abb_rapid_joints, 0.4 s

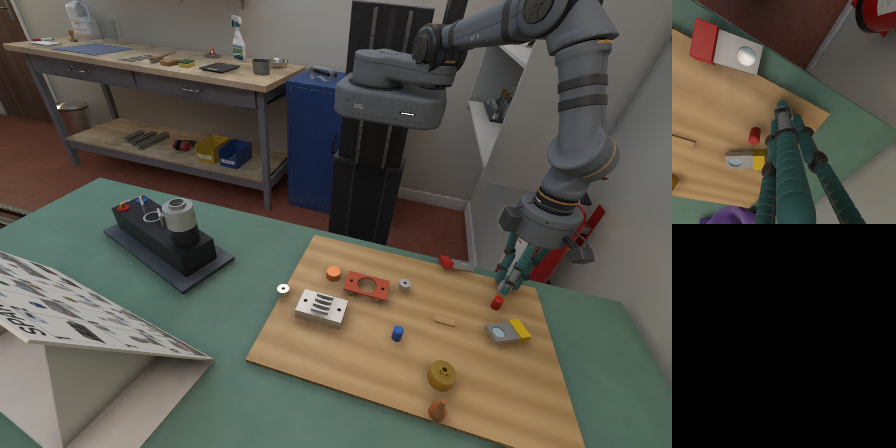R joints -70 34 62 88 -8 35 134, 454 394 32, 0 1 -100, -95 31 0, 23. Torso joints 888. Base. Camera 1008 124 507, -78 -16 -60, -26 96 8
MoveAbsJ [-69.5,33.7,61.7,87.8,-8.3,35.0,134.2], vmax, fine, tool0;
g_MoveTo 22.6;
Set_torso [888.4];
Set_base [0.0,0.0,0.0];

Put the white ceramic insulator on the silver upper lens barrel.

MoveAbsJ [-69.5,33.9,59.0,89.4,-8.7,36.3,133.5], vmax, fine, tool0;
g_MoveTo 16.8;
Set_base [0.0,-0.2,0.0];
